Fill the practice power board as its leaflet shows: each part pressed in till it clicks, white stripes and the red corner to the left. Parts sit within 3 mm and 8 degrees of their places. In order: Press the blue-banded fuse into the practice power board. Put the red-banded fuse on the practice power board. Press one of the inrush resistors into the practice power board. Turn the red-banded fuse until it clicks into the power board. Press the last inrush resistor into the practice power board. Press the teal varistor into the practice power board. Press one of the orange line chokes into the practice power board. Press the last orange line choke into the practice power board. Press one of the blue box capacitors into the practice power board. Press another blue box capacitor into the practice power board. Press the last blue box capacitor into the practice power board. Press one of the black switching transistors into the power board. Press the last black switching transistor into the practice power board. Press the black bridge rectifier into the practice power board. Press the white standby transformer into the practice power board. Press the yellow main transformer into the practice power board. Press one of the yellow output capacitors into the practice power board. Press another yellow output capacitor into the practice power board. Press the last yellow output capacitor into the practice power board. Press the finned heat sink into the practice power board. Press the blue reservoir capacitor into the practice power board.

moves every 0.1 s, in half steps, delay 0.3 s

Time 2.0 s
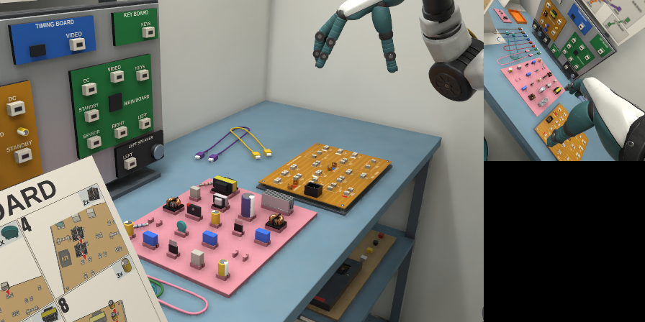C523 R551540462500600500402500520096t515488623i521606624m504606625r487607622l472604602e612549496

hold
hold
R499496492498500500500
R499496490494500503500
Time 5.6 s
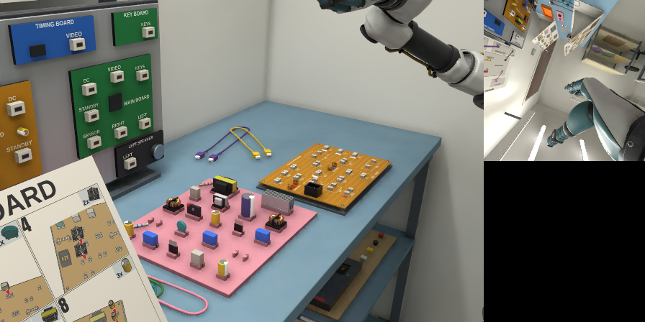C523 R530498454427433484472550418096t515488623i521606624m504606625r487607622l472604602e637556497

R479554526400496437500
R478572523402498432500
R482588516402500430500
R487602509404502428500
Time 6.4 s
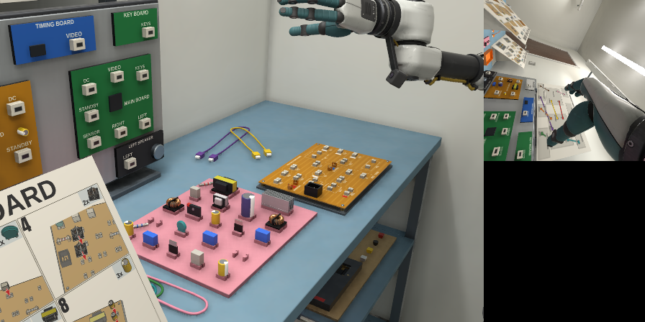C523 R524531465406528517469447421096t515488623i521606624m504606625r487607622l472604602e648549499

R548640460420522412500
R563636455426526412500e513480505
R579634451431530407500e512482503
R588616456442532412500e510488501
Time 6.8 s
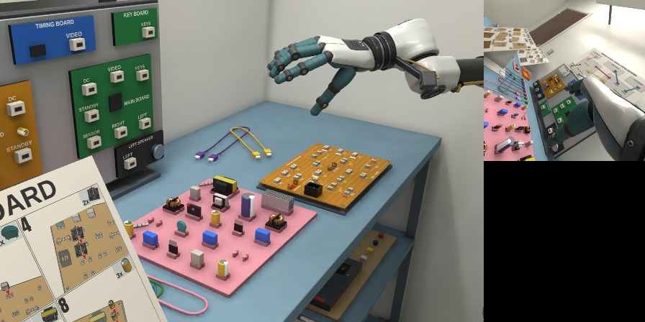C523 R534565458447584488421446470096t515488623i521606624m504606625r487607622l472604602e652545500

R576594476460534426500e511516493
R535550506483528456500e506548481
R496518533502520482500
R471496543512514501500
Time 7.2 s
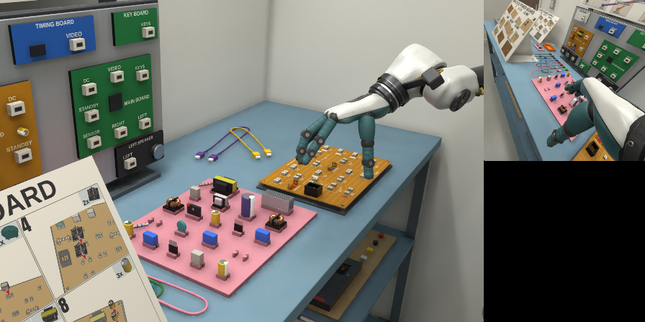C523 R550586450488592463401487501096t515488623i521606624m504606625r487607622l472604602e655545499

R464492542517512506500
R466490536515510504500
R469490528510510503500
R470492519508508501500
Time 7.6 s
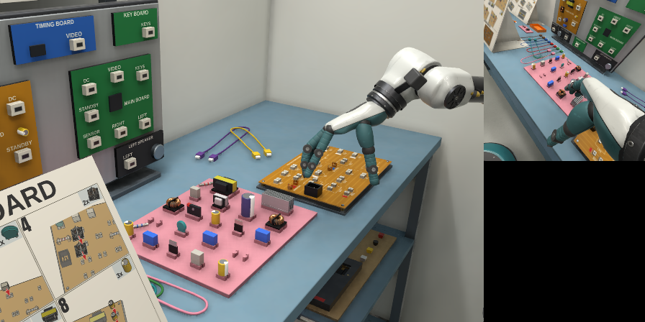C523 R546588460489595469401493514096t515488623i521606624m504606625r487607622l472604602e653561493

R471494513508506501500
R475494507506504499500
R478492502506504497500
R478492498
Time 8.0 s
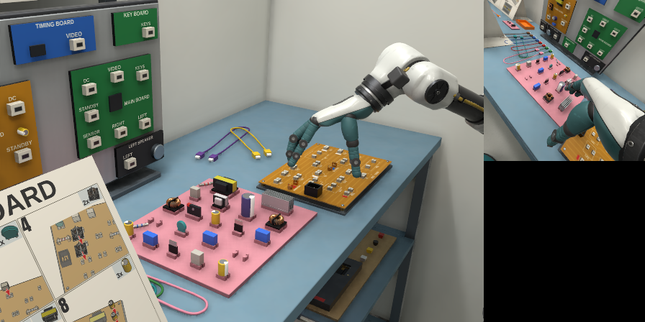C523 R541587464487596475402491518096t515488623i521606624m504606625r487607622l472604602e644577483

R477492492502502498500
R481492490502500498500
R482492486500498496500
R482490484500498496500
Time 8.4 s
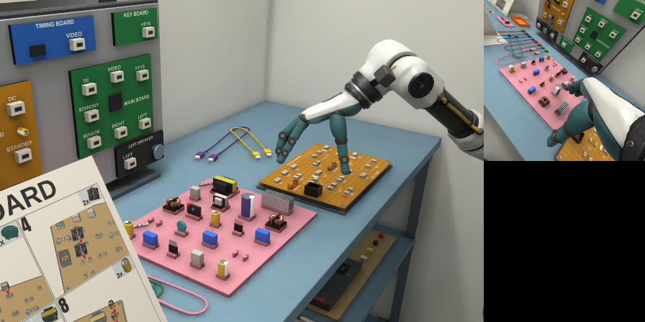C523 R537586464488596477402492520096t515488623i521606624m504606625r487607622l472604602e634586474

R484490480500496496500
R486490479500496496500
R488490479500496496500
R488488479500496496500
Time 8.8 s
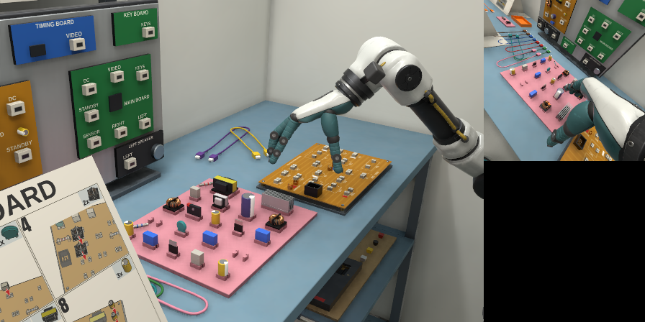C523 R533585461491597476402495518096t515488623i521606624m504606625r487607622l472604602e624590465

R490488479500496496500
R490490481500496498500
R492490483500496498500
R494490485500496498500
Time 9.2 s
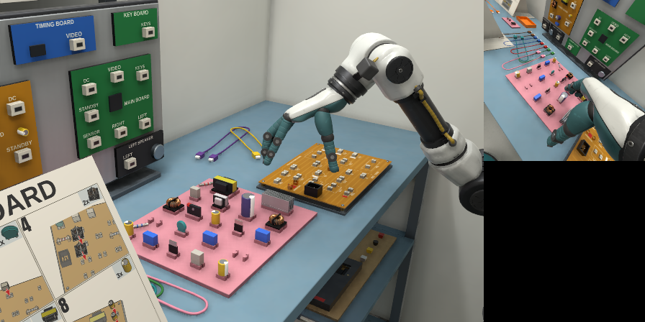C523 R531584458494597475401498515096t515488623i521606624m504606625r487607622l472604602e615592458

R496490484500496498500
R497492488
R497492490500498498500
R499494494
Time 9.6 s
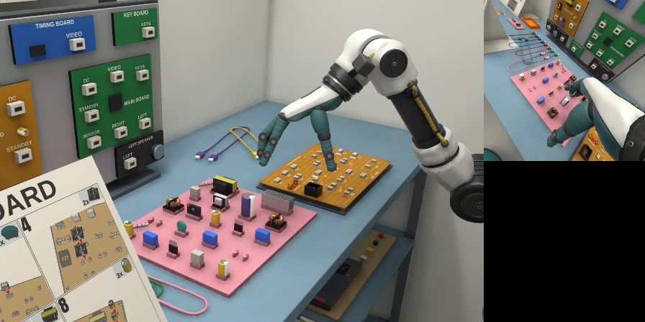C523 R529582455496597475401499512096t515488623i521606624m504606625r487607622l472604602e610593454

R502496496500498500500
R502498496
hold
hold
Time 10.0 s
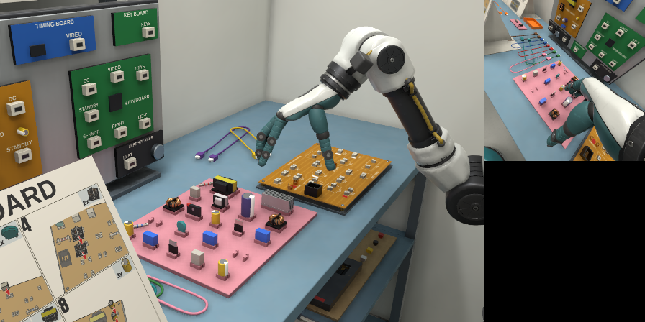C523 R529582454497597474401500511096t515488623i521606624m504606625r487607622l472604602e608592452

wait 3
R502494496
hold
R502494496
hold
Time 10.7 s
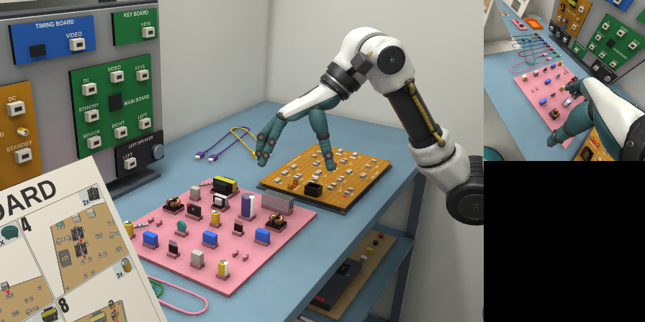C523 R529582454497597474401500511096t515488623i521606624m504606625r487607622l472604602e608592452

R502496496
hold
E493500
E472501
E439502
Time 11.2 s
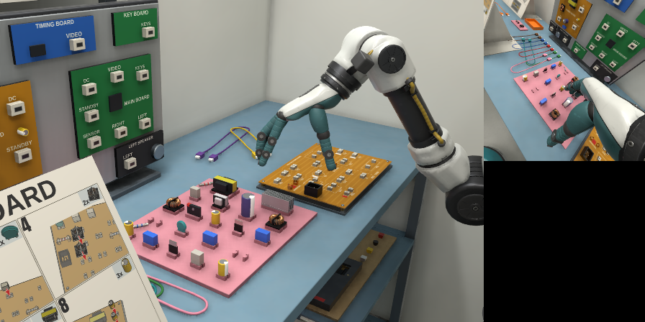C523 R529582453497597474401500511096t515488623i521606624m504606625r487607622l472604602e608592452

E406503
E382504
E375505
E386504
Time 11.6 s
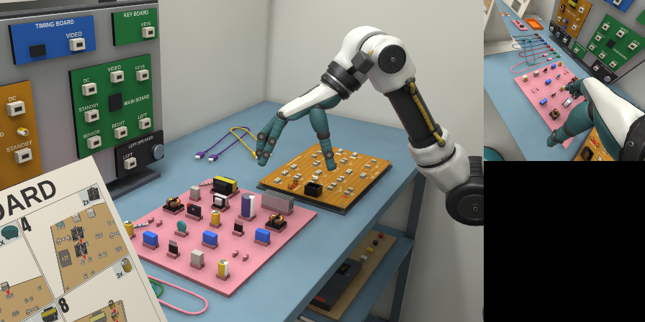C523 R529582453497597474401500511096t515488623i521606624m504606625r487607622l472604602e608592452

E414503
hold
hold
hold
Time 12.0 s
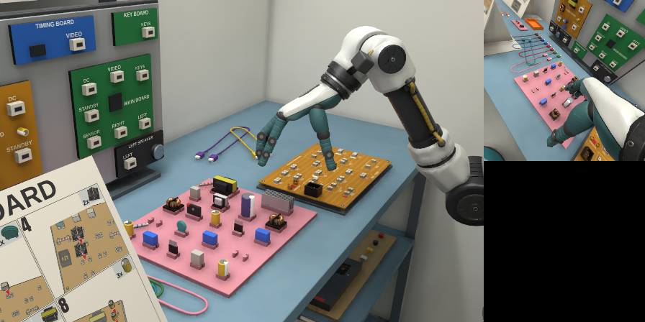C523 R529582453497597474401500511096t515488623i521606624m504606625r487607622l472604602e608592452

hold
hold
hold
hold
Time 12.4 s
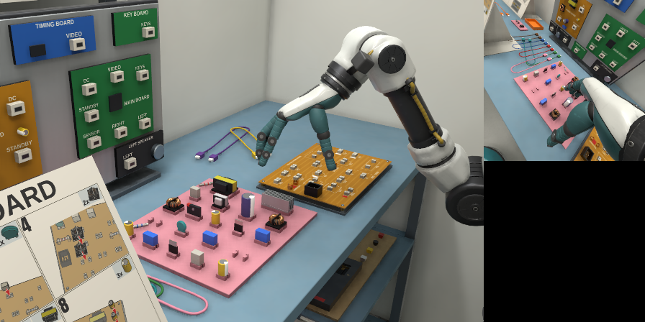C523 R529582453497597474401500511096t515488623i521606624m504606625r487607622l472604602e608592452

hold
Ri499500500m500487500r500495501
Ri496500500m500461491r500472499l501485506
Ri495500500m501443468r501440477l505454502
Ri495500500m502452453r502440452l507436478
Rm502475459r504464447l506451454
Rr503491465l504479458
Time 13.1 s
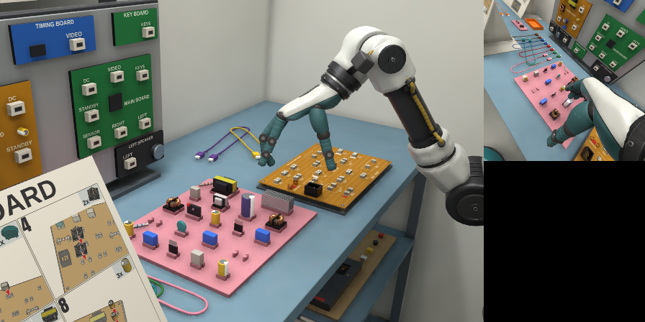C523 R529582453497597474401500511084t515488623i518606624m504568616r486576620l473587609e608592452

Rm501499492r500500487l501498479
Rm500500498l500502494
Rl500501497
Rl500501497
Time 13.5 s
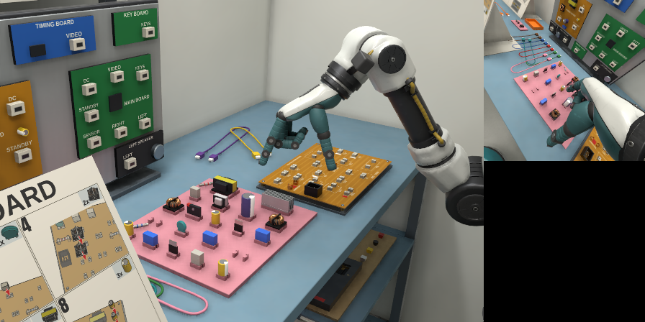C523 R529582453497597474401500511072t515488623i515605624m506543575r490540567l478538564e608592452

R497496497500502500500t500505502i500490502l501500498
R479496497500508500500t500512501i500483498
R454494495500516500500t500511501i500484497
R426494495502524501500t500511499i500487489
R409494493503528500500t500510494i501488484
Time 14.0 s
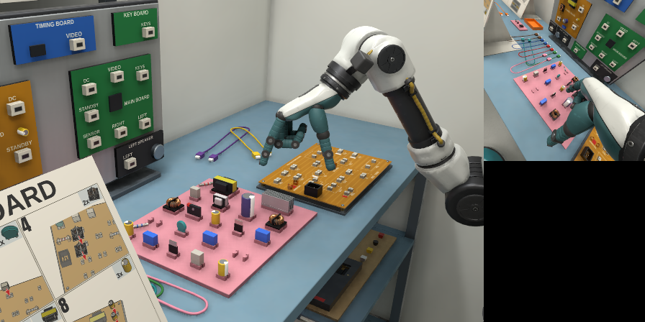C523 R527582454497597474401500513062t515493624i515596625m506543574r490540567l479539560e606592450

R399496493504530498500t500512488i501489487
R400496494506532500500t500512484i501490493
R410496495504530501500t500511487i501490499
R427494496504524501500t501512493i501488500
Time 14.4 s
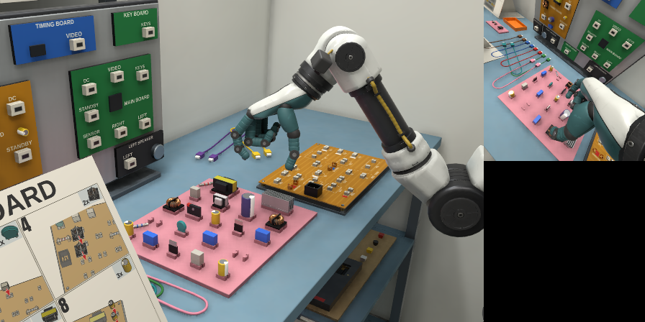C523 R507581453493597476406501533035t516510617i516576608m506544574r490540567l479539560e590588434

R457494498502514501500t502510497i501495500
R484496497502506501500t502511499i501495500
hold
Rt500506500
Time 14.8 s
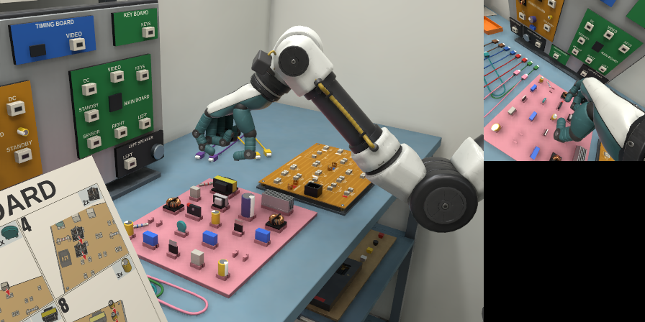C523 R494581452490597478411501546017t517522607i517566608m506543574r490540567l479539560e580581426

Rt499497500i500497499r500500499
Rt500502498i501492497m500500497r500500497l500500498
R501496498t500499499i500498499m500500499r500500499l500500499
R501494498t501505498i501496498m500500498r500500499l500500498e495506503
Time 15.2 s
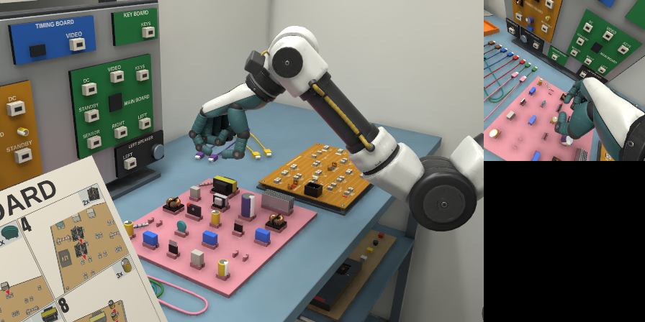C523 R494581452489597479411500546009t517529606i518563608m506543574r490540566l479539560e580581426

Rt500501501i499504501m500500502r500500501l500500501e487512502
Re482520503
Re478522505
Re475524505
